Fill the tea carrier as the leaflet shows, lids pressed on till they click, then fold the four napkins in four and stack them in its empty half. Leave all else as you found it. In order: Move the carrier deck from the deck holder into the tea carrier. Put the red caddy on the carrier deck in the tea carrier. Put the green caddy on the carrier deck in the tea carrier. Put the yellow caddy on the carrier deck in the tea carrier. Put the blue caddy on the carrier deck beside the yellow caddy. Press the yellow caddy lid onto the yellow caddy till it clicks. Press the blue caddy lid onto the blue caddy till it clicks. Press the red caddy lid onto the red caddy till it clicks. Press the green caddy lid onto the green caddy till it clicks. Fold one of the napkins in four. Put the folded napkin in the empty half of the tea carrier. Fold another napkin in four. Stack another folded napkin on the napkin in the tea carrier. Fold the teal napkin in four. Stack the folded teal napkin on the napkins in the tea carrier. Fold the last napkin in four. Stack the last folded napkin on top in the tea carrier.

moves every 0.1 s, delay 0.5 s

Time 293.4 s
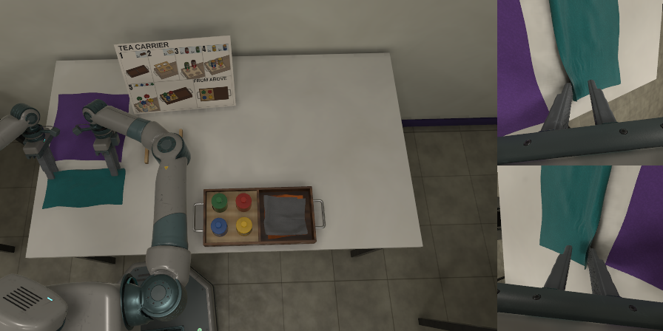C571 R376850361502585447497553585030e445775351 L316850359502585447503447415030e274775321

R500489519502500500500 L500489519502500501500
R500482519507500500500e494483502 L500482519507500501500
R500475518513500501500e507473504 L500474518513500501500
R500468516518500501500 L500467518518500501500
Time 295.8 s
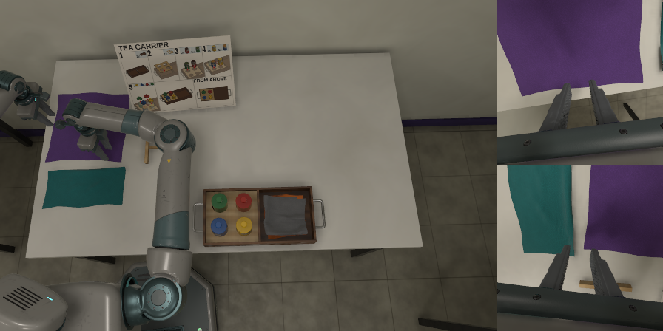C571 R373832373500599486514513598037e452754353 L313837411501600500500500400033e287764329

R486500484503521498500
R485499483503522498500
R485500483503523498504
R485500483503523498500
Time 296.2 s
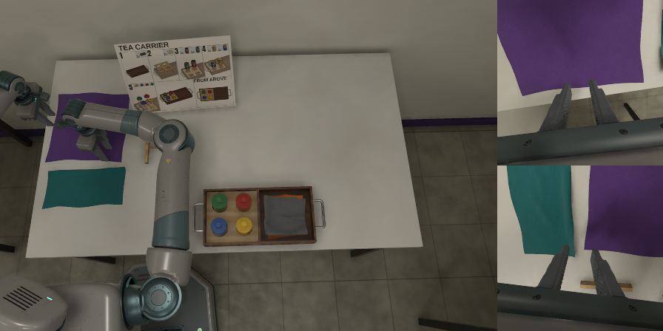C571 R372832373501599487517513598042e451754353 L313837411500600500500500400033e286764329

R485501483502523499500
R485501483502523499500
R485502483502523499503e486497499
R485502483502523498500
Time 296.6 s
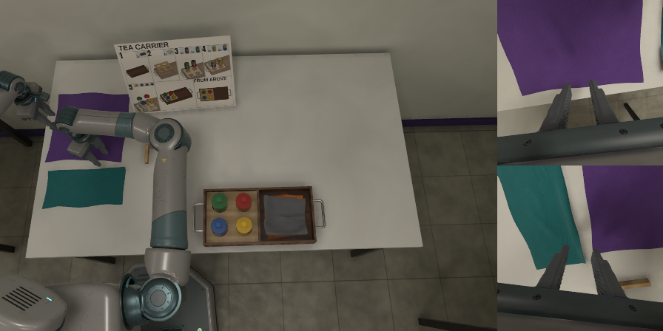C571 R367832368500599489538510592046e449752353 L312837411500600500500500400033e287764329

R485503483502523498500
R486504483502523499500
R486505484503523499500
R487506484502523499500
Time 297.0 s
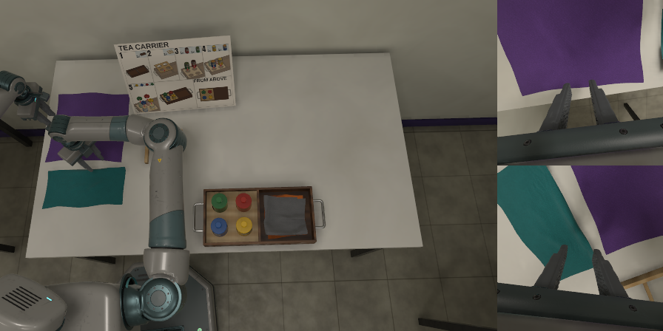C571 R362833363500600492561507579049e446751353 L312837411500600500500500400033e287764329

R487507484502523499500 L501498499
R487508484502523500500
R487509484502523500500e484503498
R487509484502523500500e485503498
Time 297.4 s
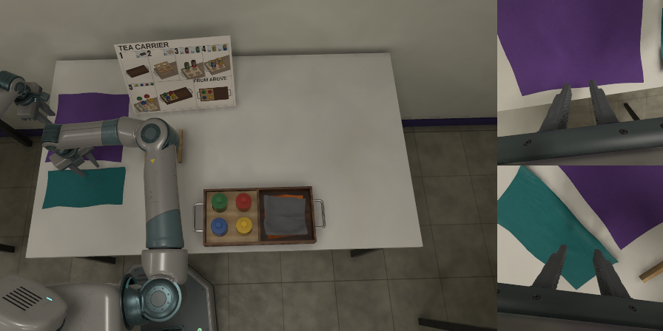C571 R357834358500600495579503561049e441750352 L312837411501600500500500400033e287764329

R487510484502523500500e482502497
R488515485502522500500 Le505499502
R489520486501521499500
R492525490501515500500
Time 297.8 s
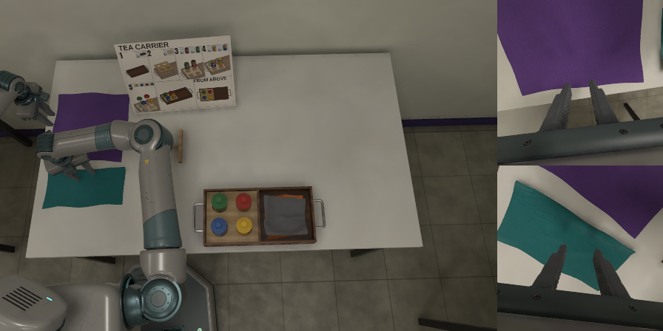C571 R353837353500600497592501539049e436750352 L312837411500600500500500400033e287764329

R495529493501509500500
R499527496
R501522498500502500500
R501517499
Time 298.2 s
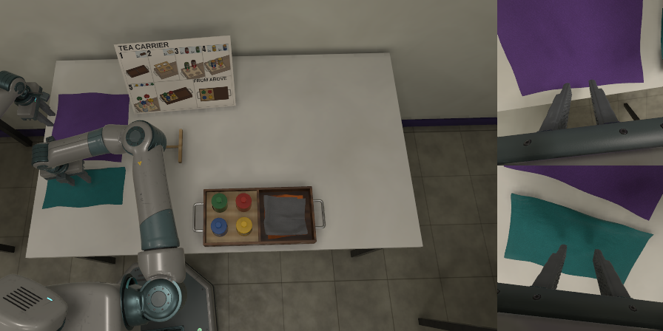C571 R348841349500600499599500515049e431750351 L312837411501600500500500400033e287764329

R501514499
hold
R501504499
hold
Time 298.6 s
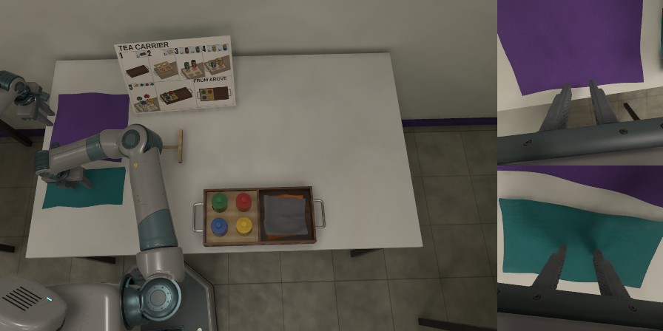C571 R346850347501600500600499504049e427755351 L312837411500600500500500400033e287763329

hold
R501501499500500500494
hold
R501502499
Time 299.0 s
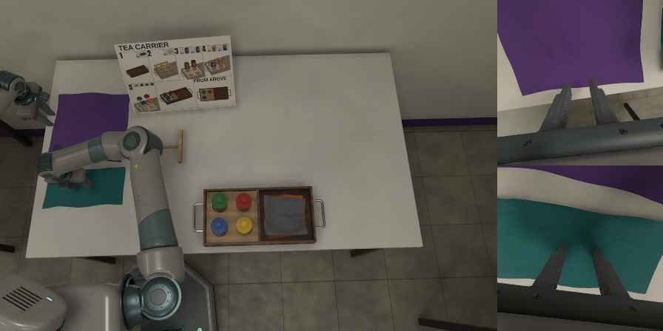C571 R346854347500600500600500503049e426759351 L312836411500600500500500400033e287763329

hold
R502502499500500500494
hold
R502502499500500500493
hold
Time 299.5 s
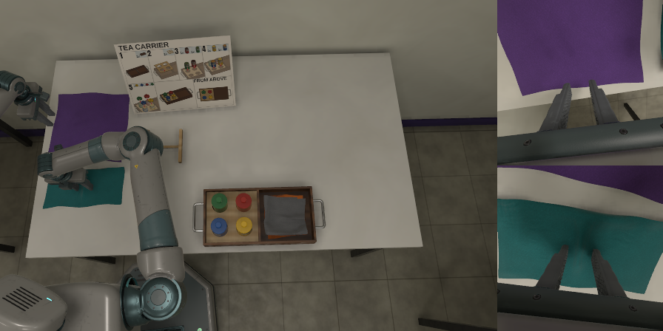C571 R346854347500600500600500503043e427759351 L312837411500600500500500400033e287763329

R501502499500500500494
hold
R501502499500500500493
hold
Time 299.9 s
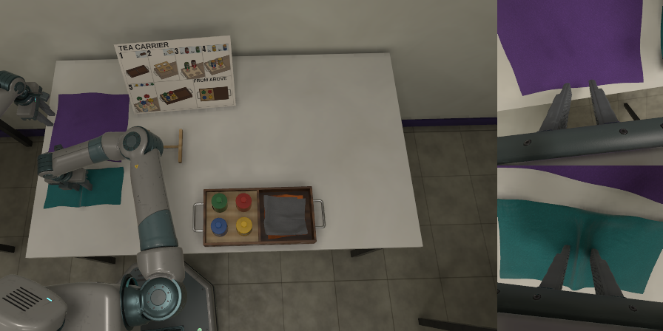C571 R346854347500600500600500503030e427759351 L312837411500600500500500400033e287763329

R502502499500500500494
hold
R502502499500500500495
hold
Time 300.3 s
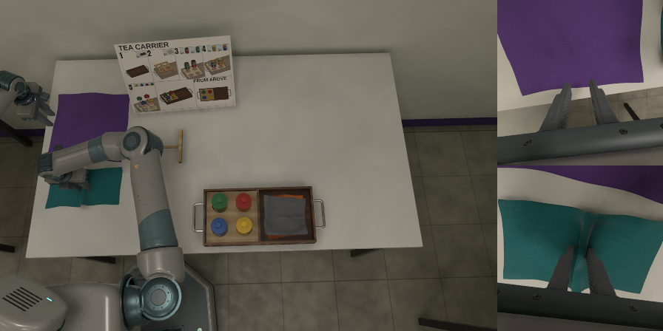C571 R346854347500600500600500503018e427759351 L312837411500600500500500400033e287763329

R502502499500500500495
R502502499500500500495
R502502499500500500495
hold
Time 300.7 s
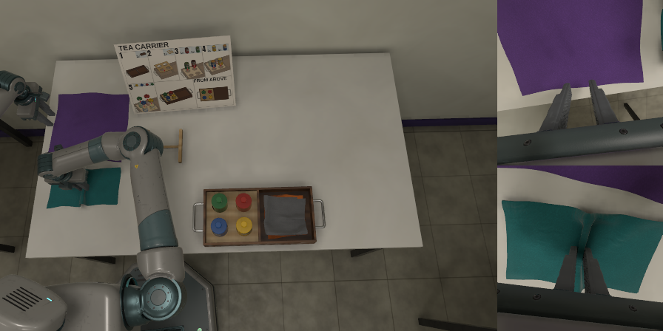C571 R346854347500600500600500503010e427759351 L312837411500600500500500400033e287763329

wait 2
R502499499
R502497499
R502496499
R502497499500500500511
R504498499
R505499499
R505500499
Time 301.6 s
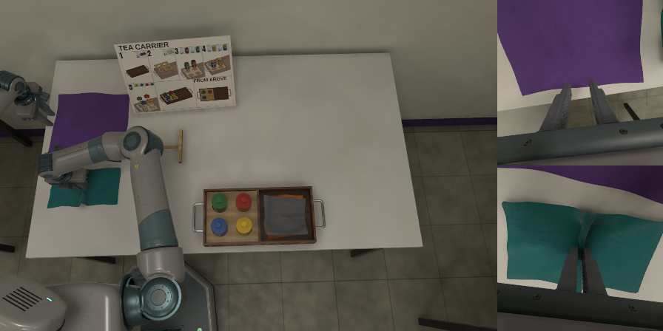C571 R346854347500600500600500503009e427759351 L312837411500600500500500400033e287763329

R503502499
R502503499
R501503499
hold
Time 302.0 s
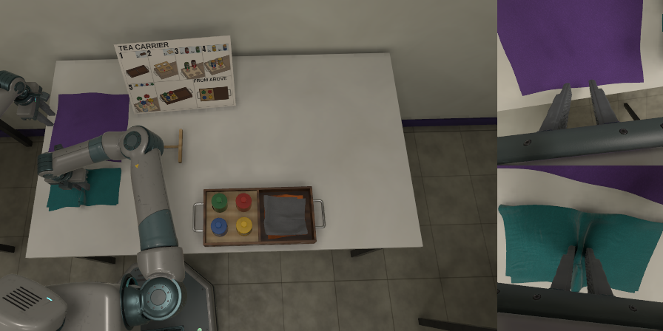C571 R347853347500600500600500503020e427758351 L312837411500600500500500400033e287763329

hold
hold
R501502499500500500493
hold
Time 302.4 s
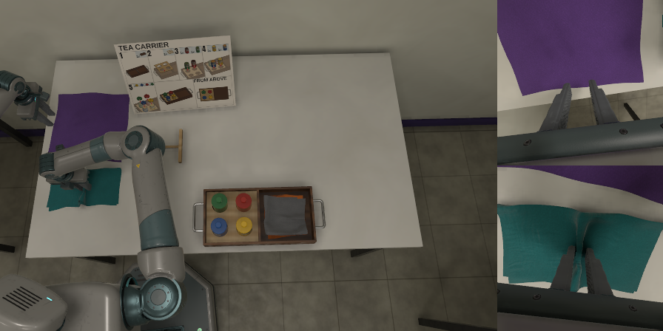C571 R347854347500600500600500503020e428759351 L312837411500600500500500400033e287763329

hold
hold
R502502499500499500495
hold
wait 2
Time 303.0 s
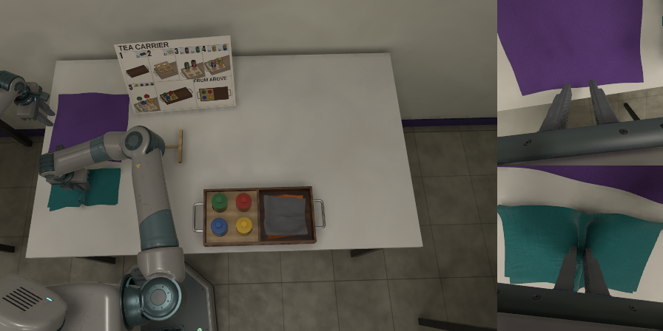C571 R347854347500600500600500503013e428759351 L312837411500600500500500400033e287763329

R502502499500500500495
R501502499500500500495
R501502499500500500495
R501502499500500500495
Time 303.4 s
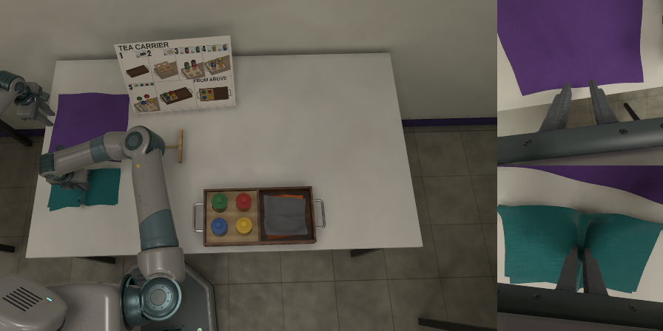C571 R347854347500600500600500503010e428759351 L312837411500600500500500400033e287763329

hold
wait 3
R502502499500500500517
R502501499
hold
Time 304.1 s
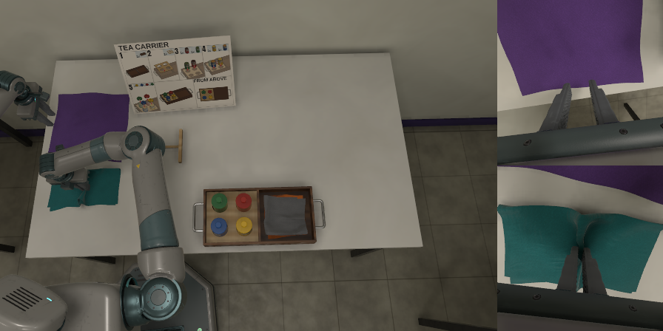C571 R347854347500600500600500504009e428759351 L312837411500600500500500400033e287763329

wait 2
R501500499
R501499499
R501497499
R503496499
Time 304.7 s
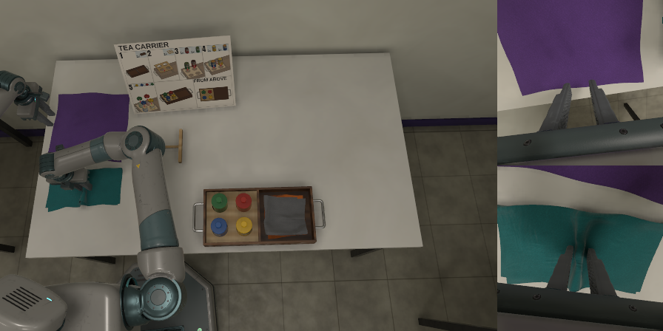C571 R347854347500600500600500503026e428759351 L312837411500600500500500400033e287763329

R505496500
R506498500
R504500500
R503502499
R501503499
R501503499
hold
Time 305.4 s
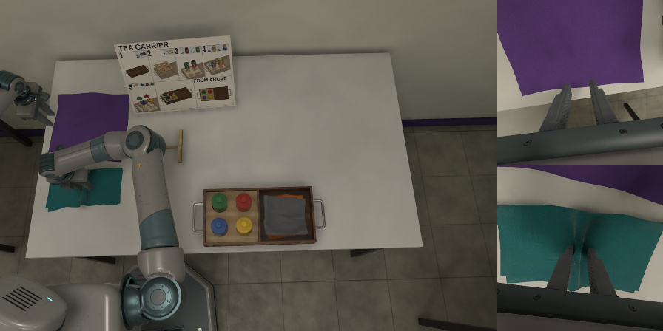C571 R348853347500600500600500503026e429758351 L312837411500600500500500400033e287763329

hold
R501502499
R501502499500500500493
hold
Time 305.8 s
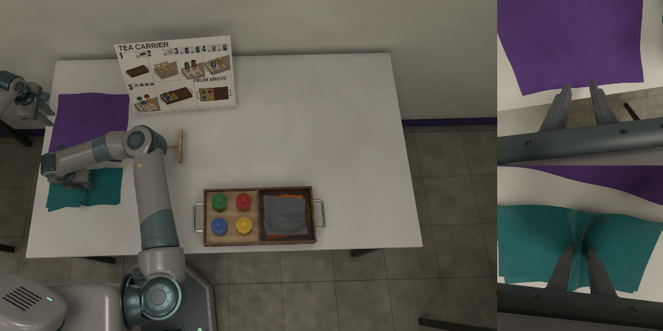C571 R349854347500600500600500503026e429759351 L312837411500600500500500400033e287763329

hold
hold
R501502499500500500493
hold
R501502499500500500495
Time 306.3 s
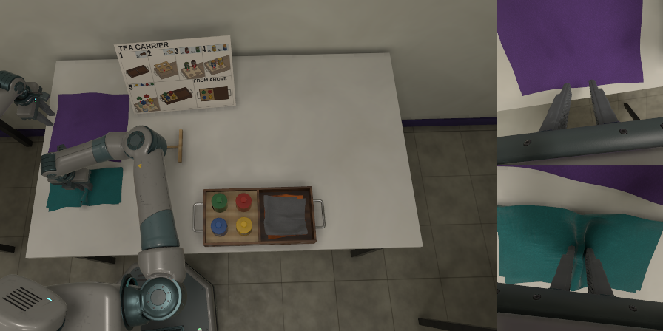C571 R349854347500600500600500503019e429759351 L312837411500600500500500400033e287763329

hold
R501502499500500500495
R501502499500500500495
R501502499500500500495
hold
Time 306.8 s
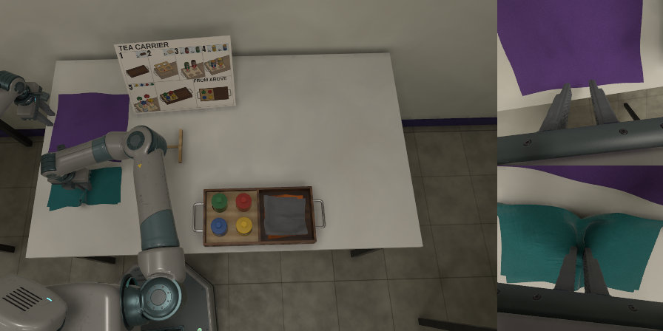C571 R349854347500600500600500503013e429759351 L312837411500600500500500400033e287763329

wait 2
R502502499500500500511
hold
R501501499
R501501499
R501501499500500500512
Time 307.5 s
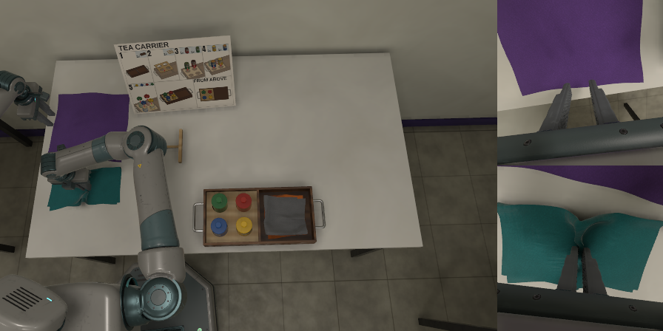C571 R349854347500600500600500503009e429759351 L312837411500600500500500400033e287763329

hold
R501501499500500500513
hold
R501501499500500500512
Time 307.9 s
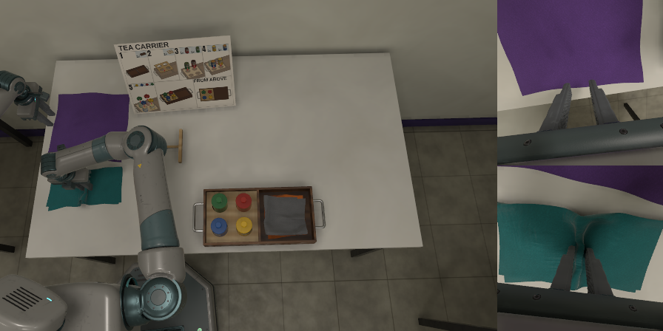C571 R349854347500600500600500503020e429759351 L312837411500600500500500400033e287763329

hold
R501501499500500500510
hold
hold
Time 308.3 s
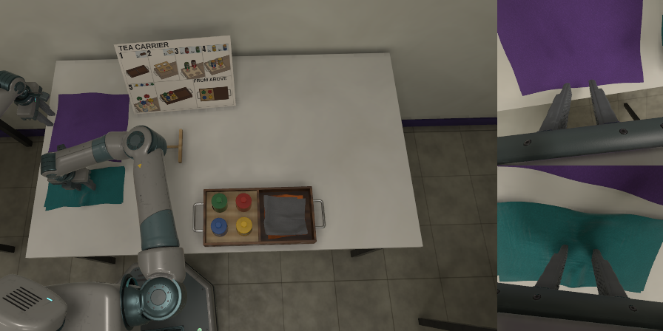C571 R349854347500600500600500503044e429759351 L312837411500600500500500400033e287763329

hold
hold
hold
R501497499
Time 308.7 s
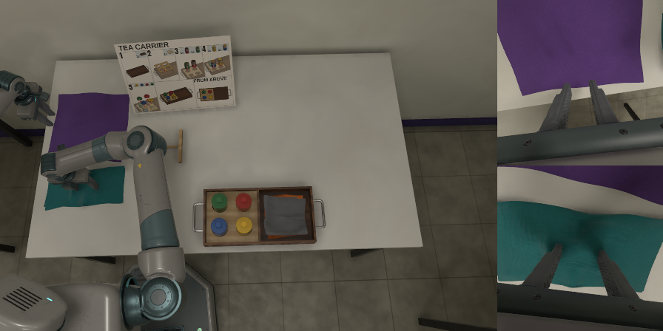C571 R349854347500600500600500503065e429759351 L312837411500600500500500400033e287763329

R501494499
R499493499
R498494500500500500483
R496496500
R495498501500500500485
R497500500e496499499
R499501500
R500503500
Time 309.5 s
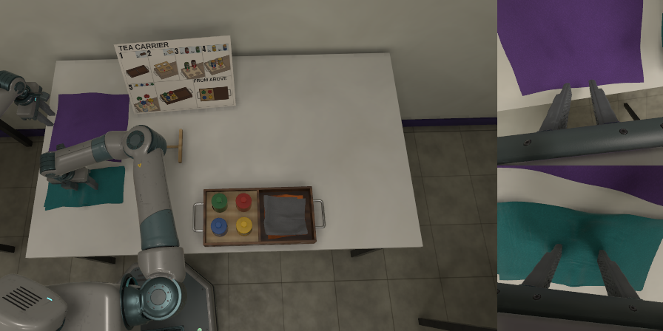C571 R348853347500600500600500503061e429758351 L312837411500600500500500400033e287763329

R501504499
R501504499
R501504499
hold
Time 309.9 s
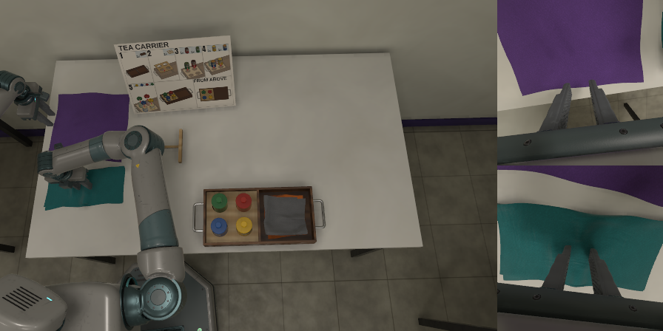C571 R347852347500600500600500503033e428758351 L312837411500600500500500400033e287763329

hold
R501502499500500500493
hold
hold
